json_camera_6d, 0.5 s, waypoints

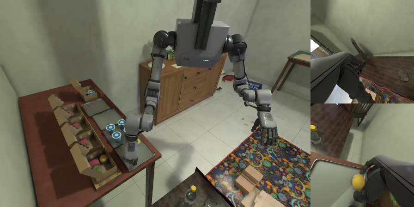R -126 290 848, -26 59 77, 15 81 -57, 32, tips 15 14 124, 23 79 125, 5 43 74, -11 40 66, -27 38 59. L 560 179 858, -5 90 44, 5 -44 90, 96, tips 15 12 123, 26 -105 124, 5 -106 125, -16 -106 122, -40 -102 103. Base. Camera 1583, 5 -80 -59
{"right": {"position": [-0.126, 0.290, 0.848], "rotation": [0.955, 0.032, 0.294, 0.148, 0.809, -0.569], "gripper": 0.032, "thumb": [0.015, 0.014, 0.124], "index": [0.023, 0.079, 0.125], "middle": [0.005, 0.043, 0.074], "ring": [-0.011, 0.040, 0.066], "little": [-0.027, 0.038, 0.059]}, "left": {"position": [0.560, 0.179, 0.858], "rotation": [-0.997, -0.072, 0.024, 0.053, -0.437, 0.898], "gripper": 0.096, "thumb": [0.015, 0.012, 0.123], "index": [0.026, -0.105, 0.124], "middle": [0.005, -0.106, 0.125], "ring": [-0.016, -0.106, 0.122], "little": [-0.040, -0.102, 0.103]}, "base": [0.000, 0.000, 0.000]}

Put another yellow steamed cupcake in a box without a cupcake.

{"right": {"position": [-0.127, 0.295, 0.852], "rotation": [0.955, 0.033, 0.294, 0.148, 0.807, -0.571], "gripper": 0.022, "thumb": [0.015, 0.019, 0.124], "index": [0.022, 0.072, 0.126], "middle": [0.005, 0.043, 0.074], "ring": [-0.011, 0.040, 0.066], "little": [-0.027, 0.038, 0.059]}, "left": {"position": [0.560, 0.179, 0.858], "rotation": [-0.997, -0.072, 0.024, 0.053, -0.437, 0.898], "gripper": 0.096, "thumb": [0.015, 0.012, 0.123], "index": [0.026, -0.105, 0.124], "middle": [0.005, -0.106, 0.125], "ring": [-0.016, -0.106, 0.122], "little": [-0.040, -0.102, 0.103]}, "base": [0.000, 0.000, 0.000]}
